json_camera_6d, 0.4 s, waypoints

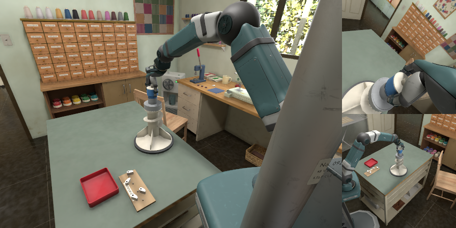R -97 -113 899, -2 89 46, -54 -40 74, 50, tips 15 15 125, 22 79 125, 4 79 125. Base. Camera 635, 2 -89 -46
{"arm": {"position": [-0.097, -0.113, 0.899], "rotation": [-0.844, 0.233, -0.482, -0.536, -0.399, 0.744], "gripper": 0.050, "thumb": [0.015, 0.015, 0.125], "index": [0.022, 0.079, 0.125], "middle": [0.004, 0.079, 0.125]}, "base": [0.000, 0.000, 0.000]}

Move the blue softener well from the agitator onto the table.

{"arm": {"position": [-0.097, -0.127, 0.891], "rotation": [-0.849, 0.231, -0.475, -0.528, -0.402, 0.748], "gripper": 0.035, "thumb": [0.018, 0.051, 0.114], "index": [0.020, 0.054, 0.119], "middle": [0.005, 0.065, 0.122]}, "base": [0.000, 0.000, 0.000]}
